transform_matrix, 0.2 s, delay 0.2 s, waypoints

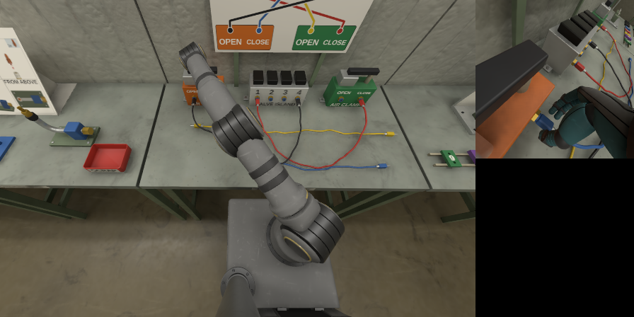R 561 252 64, 17 34 -93, -2 -94 -34, 29, tips 12 18 104, 17 60 105, 3 60 105. Base. Head 0 62. Camera 5 160 618, 47 0 -88, 0 -100 0
matrix: 0.985 -0.017 0.171 0.561 -0.075 -0.939 0.336 0.252 0.154 -0.344 -0.926 0.064; gripper: 0.029; thumb: 0.012 0.018 0.104; index: 0.017 0.060 0.105; middle: 0.003 0.060 0.105
base: 0.000 0.000 0.000
head: 0.001 1.083

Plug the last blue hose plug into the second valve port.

matrix: 0.986 0.153 0.062 0.505 0.115 -0.906 0.408 0.209 0.119 -0.395 -0.911 0.104; gripper: 0.030; index: 0.018 0.059 0.105; middle: 0.004 0.060 0.105
head: 0.000 1.082
